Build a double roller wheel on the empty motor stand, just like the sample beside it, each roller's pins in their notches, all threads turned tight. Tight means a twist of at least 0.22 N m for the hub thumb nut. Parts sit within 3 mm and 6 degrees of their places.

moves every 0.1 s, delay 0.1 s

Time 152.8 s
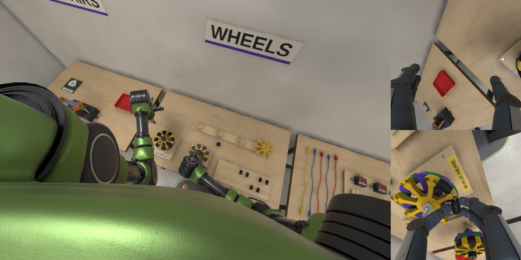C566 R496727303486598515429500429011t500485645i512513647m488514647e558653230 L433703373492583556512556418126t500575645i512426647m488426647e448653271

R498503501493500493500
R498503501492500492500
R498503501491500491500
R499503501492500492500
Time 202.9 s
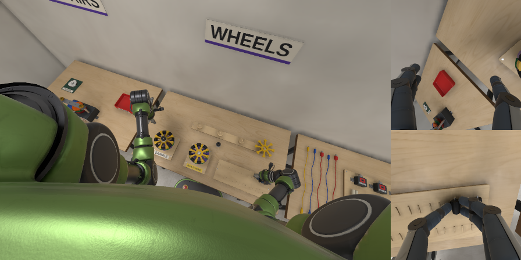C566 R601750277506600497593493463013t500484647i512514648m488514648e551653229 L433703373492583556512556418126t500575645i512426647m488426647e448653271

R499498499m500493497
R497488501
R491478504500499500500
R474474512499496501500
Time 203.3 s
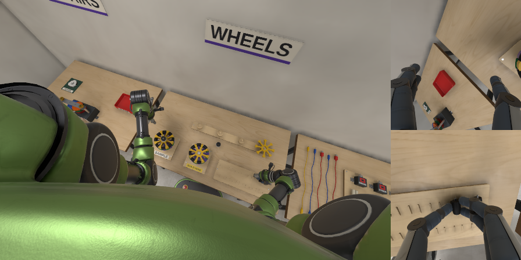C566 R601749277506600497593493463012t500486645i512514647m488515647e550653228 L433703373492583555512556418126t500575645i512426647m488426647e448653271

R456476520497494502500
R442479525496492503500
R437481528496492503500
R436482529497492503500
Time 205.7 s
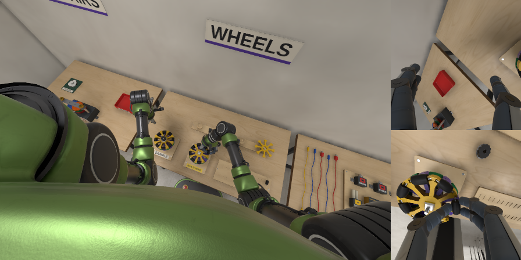C566 R519725315500598479600500501012t500485645i512514647m488514646e553652243 L433703372492583555512556418126t500575645i512426647m488426647e448653270

hold
R500502499
R501503499
R501504500
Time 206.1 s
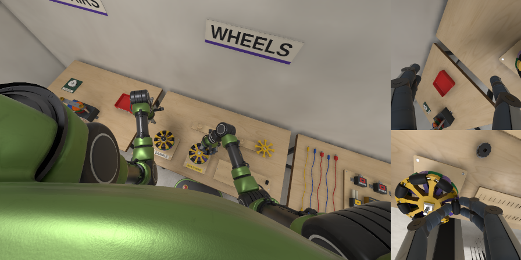C566 R519726314500598480600500500012t500485645i512514647m488514646e553653243 L433703373492583556512556418126t500575645i512426647m488426647e448653271

R501503500
R500503499504500500500
R500503498508500500500
R500503496511500500500
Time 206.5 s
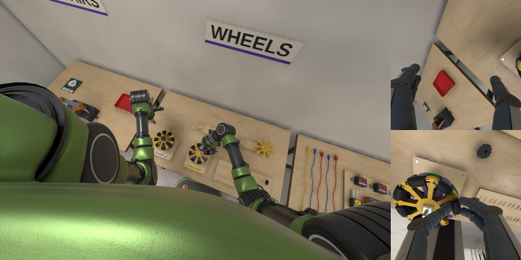C566 R519728314500598482600500500012t500485645i512514647m488514646e553653242 L433703372492583555512556418126t500575645i512426647m488426647e448653270

R500503496512500500500
R501503496512500500500
R501503497511500500500
R500502498
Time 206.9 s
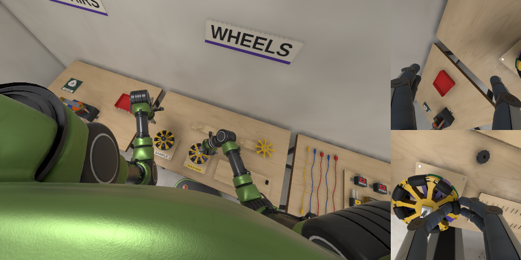C566 R519729314500600496600500500012t500485645i512514647m488514646e555653235 L433703373492583556512556418126t500575645i512426647m488426647e448653271

hold
R500500499
hold
hold
Rt500504499i500496499m500496499
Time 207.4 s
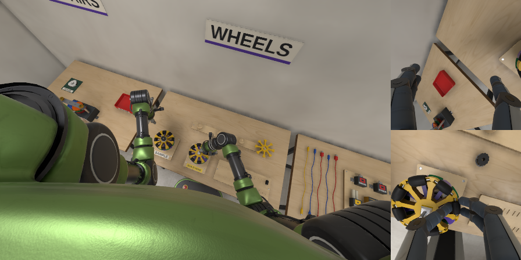C566 R519729314500600500600500500012t500485645i512514647m488514646e556653232 L433703373492583555512556418126t500575645i512426647m488426647e448653271

Rt500501500i500499500m500499500
Rt500499500i500502500m500502500
Rt500497500i500503500m500503500
Rt500497500i500503500m500503500
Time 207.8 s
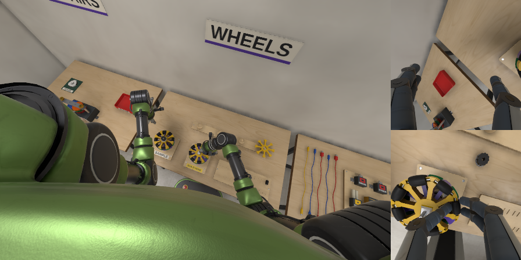C566 R519729314500600500600500500015t500484646i512515647m488516647e556653232 L433703373492583556512556418126t500575645i512426647m488426647e448653271

Ri500502500m500502500
hold
hold
R502493498
R505483497
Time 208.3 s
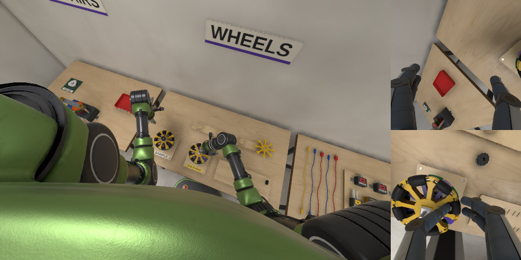C566 R519729314500600500600500500019t500482646i512518647m488518647e556653232 L433703373492583556512556418126t500575645i512426647m488426647e448653271

R517478491500502500500
R536483483500504500500t500499500
R552492475500506500500
R562500471500507500500
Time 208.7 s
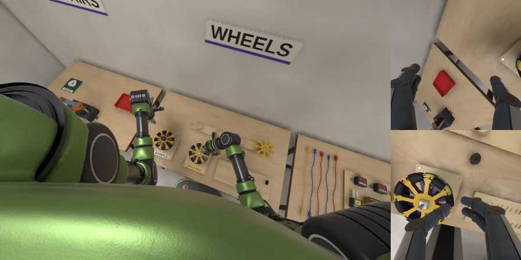C566 R524724311500600500600500498020t500481646i512518647m488518647e557653227 L433703372492583555512556418126t500575645i512426647m488426647e448653270

R564505469500508500500
R565509469500508500500
R564512470500508499500
R564515470500507499500
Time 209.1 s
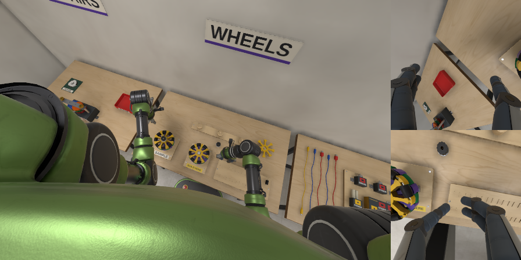C566 R546725302499600501599501489020t500481646i512518647m488518647e553652215 L433703373492583556512556418126t500575645i512426647m488426647e448653271

R564516470500507499500
R564517470499507499500
R564517470499507499500
R564517470499507498500
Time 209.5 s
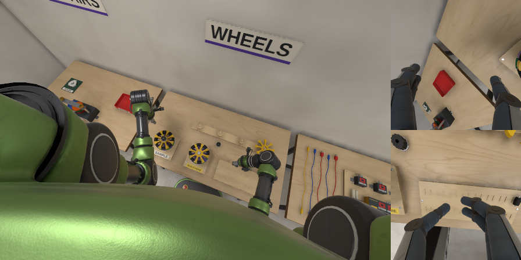C566 R568730292499600501598502480020t500481646i512518647m488518647e546651215 L433703373492583556512556418126t500575645i512426647m488426647e448653271

R564517470500508498500
R564517470499508499500
R564517470499507499500
R562516471499507499500
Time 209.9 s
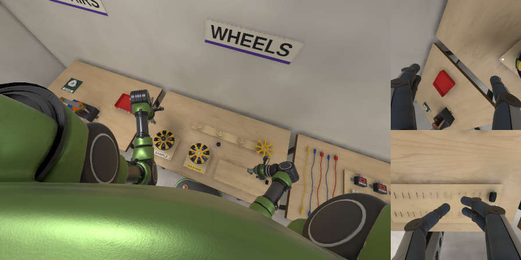C566 R591736281499600501596501471020t500481646i512518647m488518647e545652223 L433703373492583556512556418126t500575645i512426647m488426647e448653271

R552517475499506499500
R537520483
R521518490499502499500
hold
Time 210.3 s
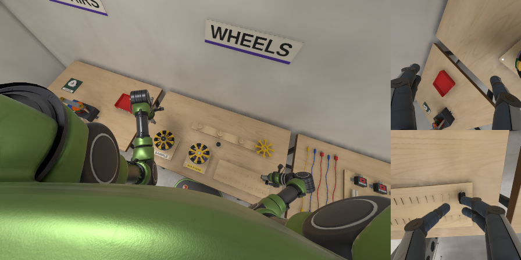C566 R609742273499600501593501464020t500481646i512518647m488518647e554653231 L433703373492583556512556418126t500575645i512426647m488426647e448653271

hold
hold
hold
R499506500t500498500i500503500m500502500
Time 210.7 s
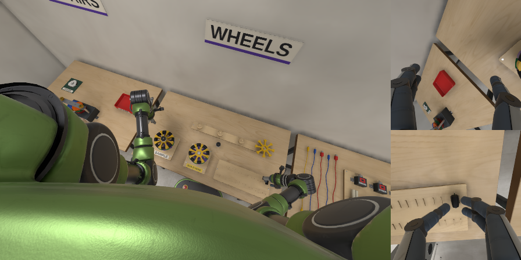C566 R611745272500600500593500463020t500481646i512518647m488518647e556653232 L433703373492583556512556418126t500575645i512426647m488426647e448653271

R499511501
R499515501m500502500
R500513500
R500509499
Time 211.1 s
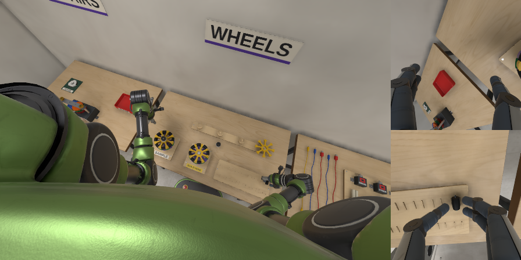C566 R611748272500600500593500463024t500479646i512520647m488520647e558653233 L433703373492583556512556418126t500575645i512426647m488426647e448653271

hold
hold
hold
Rt500505500i500495500m500495500
Rt500506500i500494500
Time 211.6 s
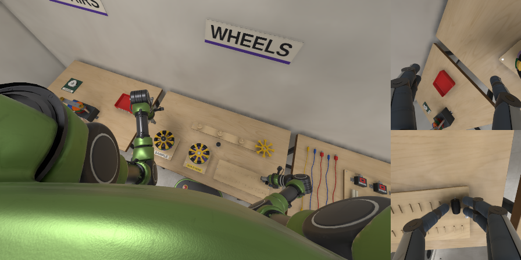C566 R611750272500600500593500463025t500479646i512521647m488520647e559653233 L433703373492583556512556418126t500575645i512426647m488426647e448653271

Rt500506500i500494500m500494500
Rt500506500i500494500m500494500
Rt500501500i500494500m500494500
Rt500504499i500497499m500498499
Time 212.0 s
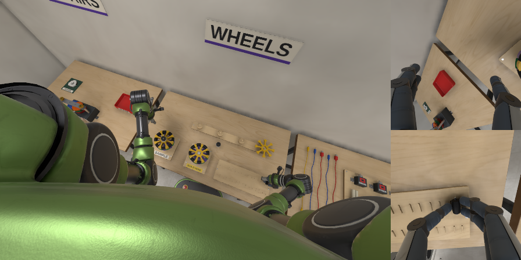C566 R611750272500600500593500463014t500484646i512515647m488515647e559653233 L433703373492583556512556418126t500575645i512426647m488426647e448653271

Rt500507496i500495497m500496497
Rt500511495i500494497m500494497
R499498500
R497488501t500509497i500493497
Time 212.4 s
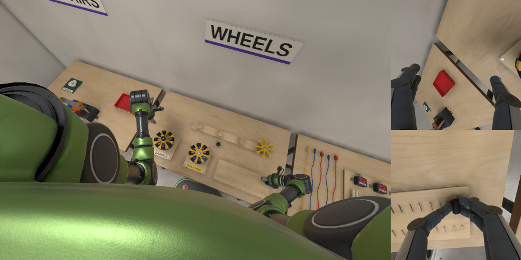C566 R611750272500600500593500463012t500485645i512514647m488515647e559653233 L433703373492583556512556418126t500575645i512426647m488426647e448653271

R491478502500501500500t500508497
R474475508499503501500
R455477515498506501500
R441481519497507502500
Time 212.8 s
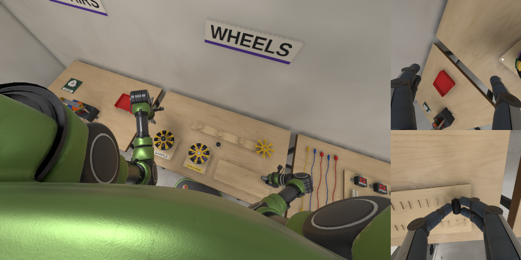C566 R608745273500600500592500462012t500486645i512514647m488515647e554653231 L433703373492583556512556418126t500575645i512426647m488426647e448653271

R435483521497508502500
R434484522497508502500
R434484522497508502500
R434484522497508503500
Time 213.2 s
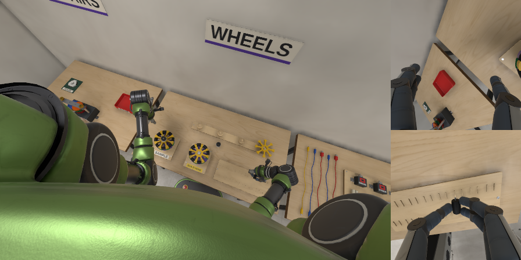C566 R587738281498600495589499454012t500486645i512514647m488515647e544652221 L433703373492583556512556418126t500575645i512426647m488426647e448653271

R434484521497508503500
R434484522497508503500
R434484522498508503500
R434484522498508504500
